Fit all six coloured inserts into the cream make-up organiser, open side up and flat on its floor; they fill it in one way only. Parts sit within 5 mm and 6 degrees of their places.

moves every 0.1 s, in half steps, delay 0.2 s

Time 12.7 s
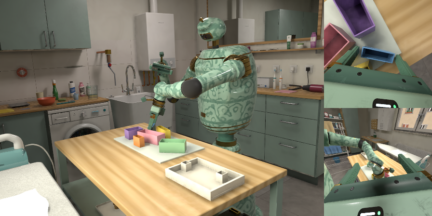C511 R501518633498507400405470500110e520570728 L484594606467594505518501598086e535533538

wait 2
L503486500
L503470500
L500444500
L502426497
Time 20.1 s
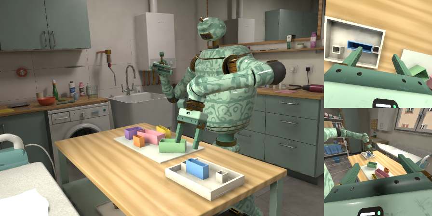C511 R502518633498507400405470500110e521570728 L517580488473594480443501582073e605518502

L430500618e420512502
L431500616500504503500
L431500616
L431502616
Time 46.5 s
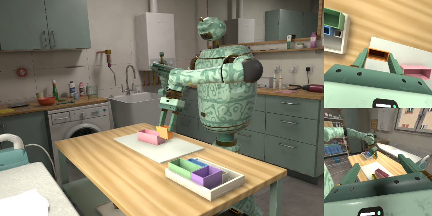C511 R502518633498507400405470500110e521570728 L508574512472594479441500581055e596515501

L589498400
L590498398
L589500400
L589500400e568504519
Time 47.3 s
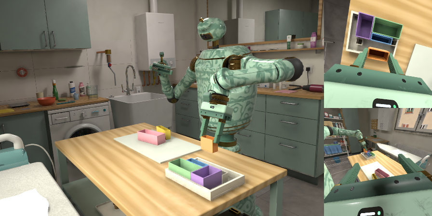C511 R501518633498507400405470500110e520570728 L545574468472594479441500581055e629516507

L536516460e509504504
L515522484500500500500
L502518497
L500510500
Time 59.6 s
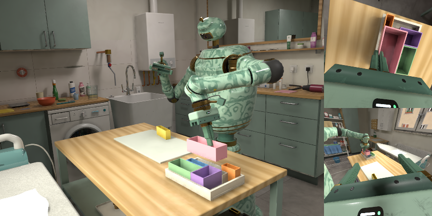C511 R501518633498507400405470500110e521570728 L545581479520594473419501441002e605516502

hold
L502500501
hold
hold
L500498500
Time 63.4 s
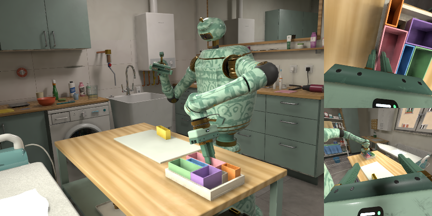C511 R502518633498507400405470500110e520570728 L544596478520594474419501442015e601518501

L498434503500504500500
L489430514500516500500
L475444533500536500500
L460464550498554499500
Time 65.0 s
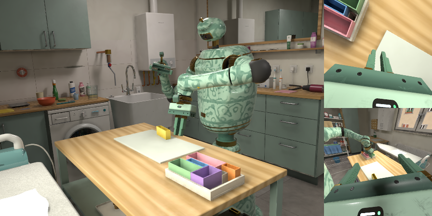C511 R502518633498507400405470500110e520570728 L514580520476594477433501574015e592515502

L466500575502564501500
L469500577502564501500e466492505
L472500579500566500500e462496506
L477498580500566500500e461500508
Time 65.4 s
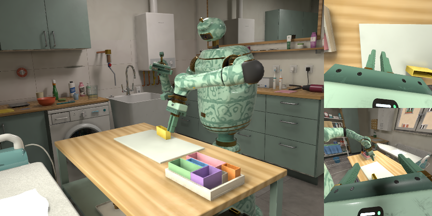C511 R501518633498507400405470500110e520570728 L507581536468594491475500597015e585515502

L480500583502566501500e460500510
L481500581502564501500e456496512
L484500583502566501500
L486500585500566500500
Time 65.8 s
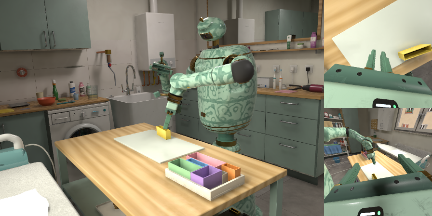C511 R502518633498507400405470500110e521570728 L503581553468594507524501597015e576514505

L487500586500566500500
L487500586500566500500
L488500584503564500500
L491502578503560500500
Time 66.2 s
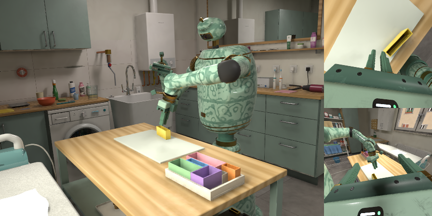C511 R502518633498507400405470500110e520570728 L500581571475595521567501575015e564514509

L493506568500554500500
L495512549500540500500
L498520526500520500500
L500520507
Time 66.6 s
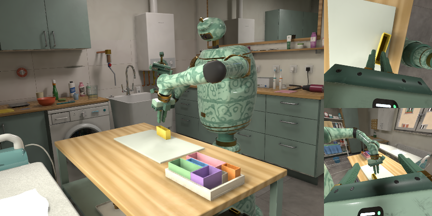C511 R501518633498507400405470500110e520570728 L498583586486595529590500544015e553515516

L501514498
L501506498
L500504500
hold
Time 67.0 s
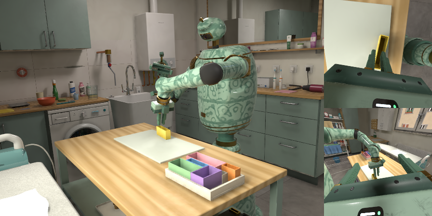C511 R501518633498507400405470500110e520570728 L498586587487595530591500541015e552517517

hold
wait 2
L500510503502500501500
L500522503
L499532502e495510504
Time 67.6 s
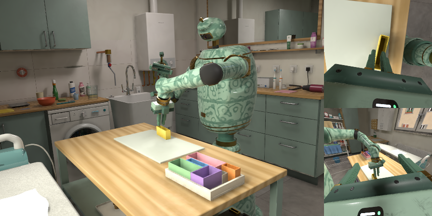C511 R501518633498507400405470500110e521570728 L498586587487595530591500542015e552517517

L499536502
L500534500
L501528498
L503516500
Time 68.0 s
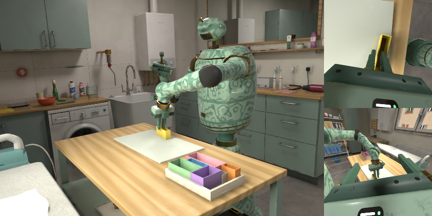C511 R501518633498507400405470500110e520571728 L498594587486594530591500541015e551521518

hold
hold
L500500500500500500485
hold
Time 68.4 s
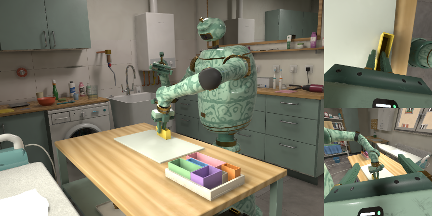C511 R501518633498507400405470500110e520571728 L498596587486594530591500541015e551522518

hold
hold
hold
hold
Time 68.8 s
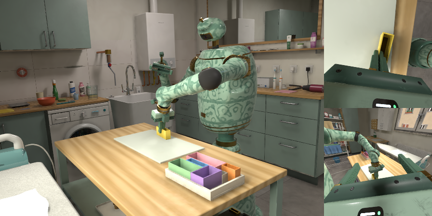C511 R501518633498507400405470500110e520571728 L498597587486594530591500541002e551522518

L500486500
L500470500
L501446498
L505428494500498500500
L511424473500490500500
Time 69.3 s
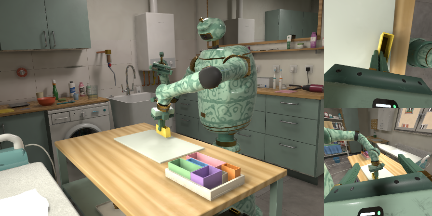C511 R501518633498507400405470500110e520571728 L498591587486594530591500542002e552519517

L519432449500482500500
L528454418501472498500
L535478391501464498500
L539494379500458500500
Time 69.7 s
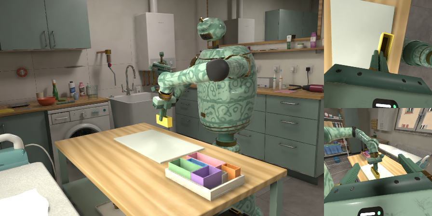C511 R501518633498507400405470500110e520571728 L501577576482594528585500553002e562512510

L540498375498456499500
L540500375498456499500
L539500374498456499500e603500483
L541500370498456499500e596504493
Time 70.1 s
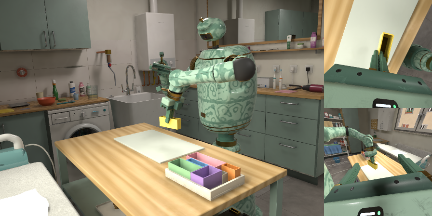C511 R502518633498507400405470500110e520571728 L509576550474594522565500576002e586513502

L541500373500458500500e590506498
L543502372500456500500
L541500373498456499500
L541500373498456499500
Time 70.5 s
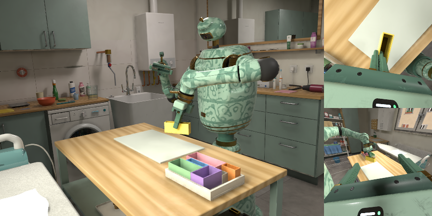C511 R502518633498507400405470500110e521570728 L517576523468594513538500593002e605514502

L541500373498456499500
L543500372500456500500
L544500370500456500500
L543500372498456499500
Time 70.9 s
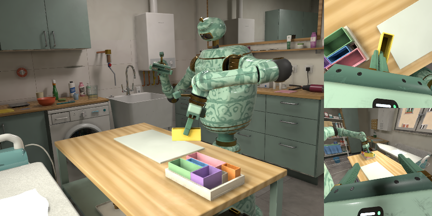C511 R502518633498507400405470500110e521570728 L525576497466594503507499600002e616515503

L544500373498456499500
L544500373498456499500
L544500373498456499500
L543500374497456500500
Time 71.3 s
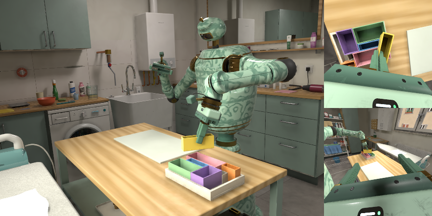C511 R502518633498507400405470500110e521570728 L534576470468594492475499597002e618515504

L541500380497458500500
L534504400498466499500
L527510422498474499500
L517516455497484500500
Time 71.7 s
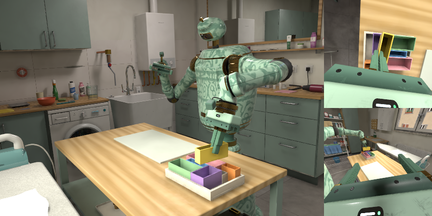C511 R502518633498507400405470500110e521570728 L542576445472594483448499586002e612515502

L506520482
L501516496498498499500
L500510500
L499506502
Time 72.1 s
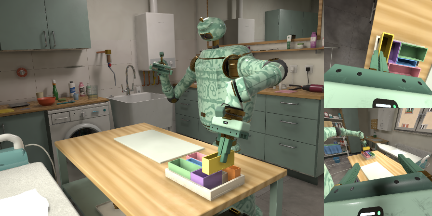C511 R502518633498507400405470500110e521570728 L544580439473594480442501582002e609516502

hold
hold
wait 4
L506502499
L507506498
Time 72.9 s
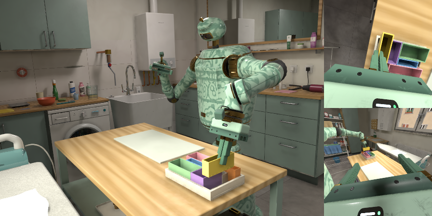C511 R502518633498507400405470500110e521570728 L544581439473594480442501582002e608516502

L506510499
L503514500
L502516501
L500516500
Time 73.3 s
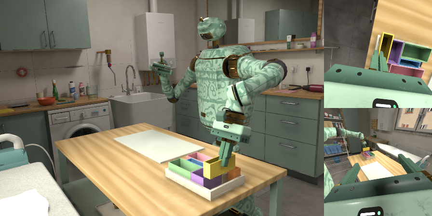C511 R502518633498507400405470500110e521570728 L545583439473594480442501582002e609516502

L502516501
L503516502
L500516503
L502516501
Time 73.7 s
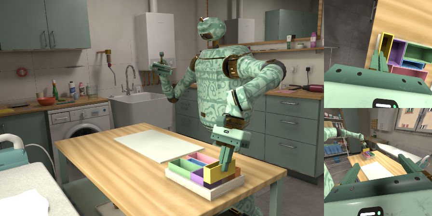C511 R501518633498507400405470500110e521570728 L545587439473594480442501582002e608517502

L500512503
L501508506
L499510504
L502514501
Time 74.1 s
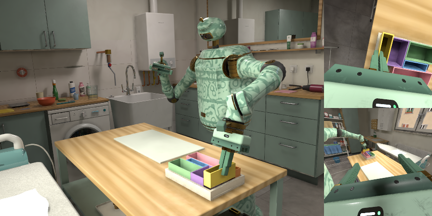C511 R502518633498507400405470500110e521570728 L545590440473594480442501582002e608518502

L500522500
L500526497
L498520499
L500512500
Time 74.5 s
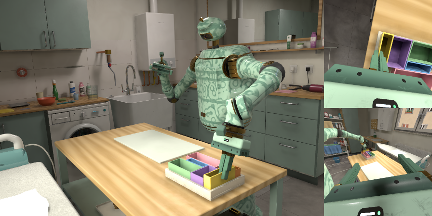C511 R502518633498507400405470500110e521570728 L545595440473594481442500582002e606519502

L500506500
hold
L500502500
hold
hold
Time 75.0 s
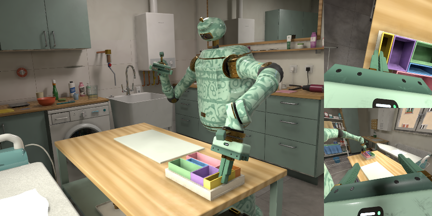C511 R502518633498507400405470500110e521570728 L545596440473594480442501582002e605519502

L500504500500500500513
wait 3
L500496500
L500484500
L502464501
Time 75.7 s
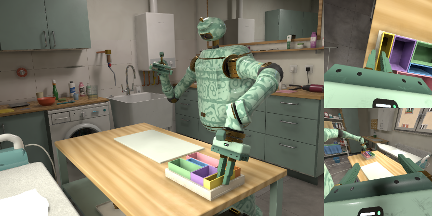C511 R502518633498507400405470500110e521570728 L545596440473594480442501582015e605519502

L502444504
L506430509
L509424522
L516424542
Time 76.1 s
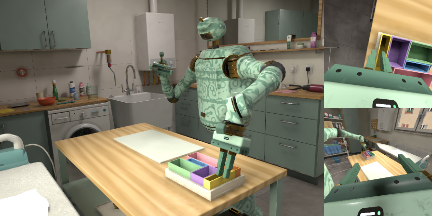C511 R502518633498507400405470500110e521570728 L545588440473594480442501582015e610517502

L526426565
L529434575
L527446571500500500500
L520462556e545502517
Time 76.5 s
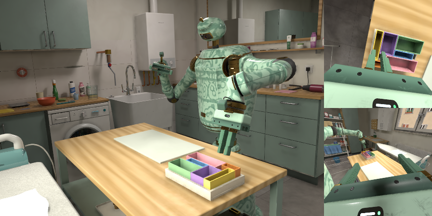C511 R501518633498507400405470500110e521570728 L549572450473594480442501581015e624514505

L514476538e527508511
L507486520e509502504
hold
L502500504501500498500
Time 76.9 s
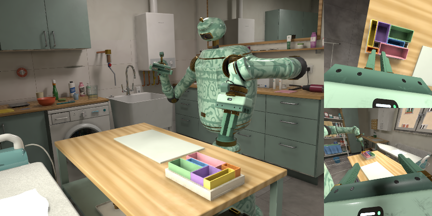C511 R502518633498507400405470500110e521570728 L553564460473594479442501581015e631514508

hold
hold
hold
L500500500
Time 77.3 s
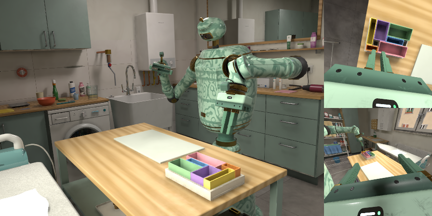C511 R502518633498507400405470500110e521570728 L553564461473594480442501581015e631514508

hold
hold
hold
hold
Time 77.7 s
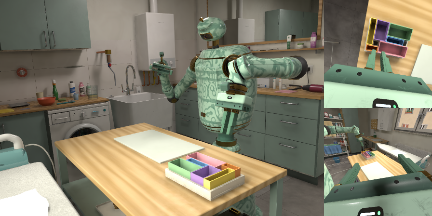C511 R502518633498507400405470500110e521570728 L553564461473594480442501581015e631514508

hold
hold
hold
hold
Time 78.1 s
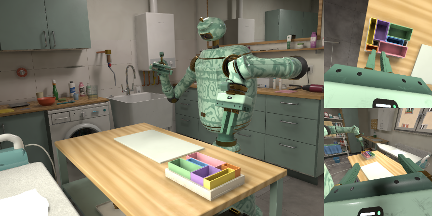C511 R502518633498507400405470500110e521570728 L553564461473594480442501581015e631514508

done
